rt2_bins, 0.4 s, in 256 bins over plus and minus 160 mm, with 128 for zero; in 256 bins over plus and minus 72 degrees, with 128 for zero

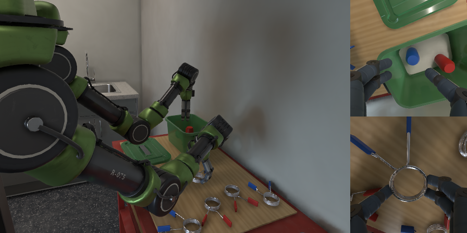R 550 156 73, 0 0 -100, 65 -76 0, 49, tips 0 -33 145, 12 36 147, -12 31 146. L 627 461 220, 0 -1 -100, 36 93 -1, 54, tips 0 36 146, 12 -35 147, -12 -35 147. Base. Camera 172 -530 598, 35 87 -33, 93 -36 3

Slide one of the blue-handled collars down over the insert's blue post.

0 156 55 159 128 128 97 186 128 128 128 128 128 128 128 129 128 128 128 128 128 128 128 146 128 128 128 128 128 128 128 128 128 128 128 128
